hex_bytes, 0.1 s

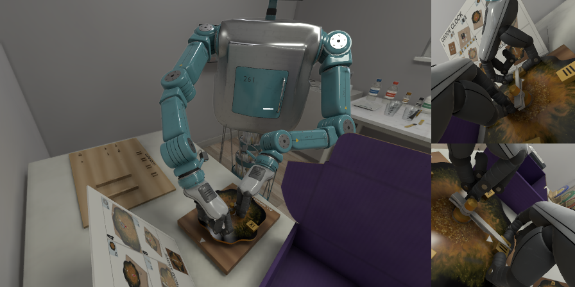R 16 452 340, 2 100 -4, 73 -4 -68, 10, tips 18 30 104, 19 65 107, 6 45 63. L 89 434 380, -18 95 -25, 49 30 82, 0, tips 9 -49 121, 19 -44 123, 7 -44 67. Base. Camera 1288, 2 50 87, 100 -5 0

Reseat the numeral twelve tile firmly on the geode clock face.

7FF8027E8800800800FFF7F97868417E986D84A800800800800800800800800800FFF800800800800800800800800800800800800
